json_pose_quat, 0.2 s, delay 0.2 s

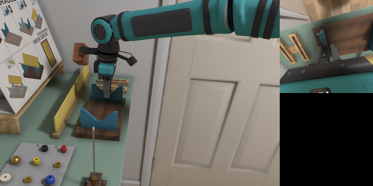R 667 -420 858, 0 0 -100, 11 99 0, 29. Camera 645 333 1283, -11 -87 -49, -99 8 8
{"arm": {"position": [0.667, -0.420, 0.858], "rotation": [0.002, -0.056, -0.998, -0.002], "gripper": 0.029}}

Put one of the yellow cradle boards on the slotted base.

{"arm": {"position": [0.683, -0.407, 0.929], "rotation": [0.002, -0.149, -0.989, -0.003]}}
